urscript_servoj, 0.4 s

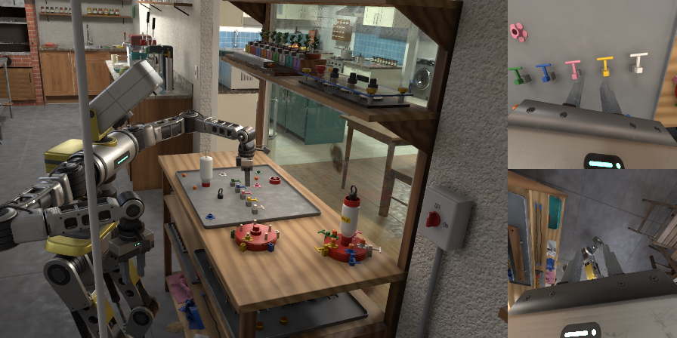R joints 99 93 -95 130 -88 93 -113, 297 -362 101, 0 0 -100, -50 -87 0, 37. L joints 100 63 -100 89 -90 87 35, 485 384 104, 6 6 -100, 16 -99 -5, 31. Torso joints 420. Base. Camera 736 -1314 796, -12 93 -35, 99 15 5
servoj([1.7204, 1.6160, -1.6510, 2.2670, -1.5308, 1.6278, -1.9661]) # right
rq_move(170) # right
servoj([1.7383, 1.0922, -1.7404, 1.5477, -1.5779, 1.5213, 0.6114]) # left
rq_move(184) # left
set_torso([0.420])
set_base([0.000, 0.000, 0.0000])

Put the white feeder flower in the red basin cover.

servoj([1.7204, 1.6158, -1.6508, 2.2678, -1.5314, 1.6284, -1.9652]) # right
servoj([1.7198, 1.3589, -1.7205, 1.5387, -1.6379, 1.5047, 0.6017]) # left
set_base([0.000, 0.000, 0.0003])
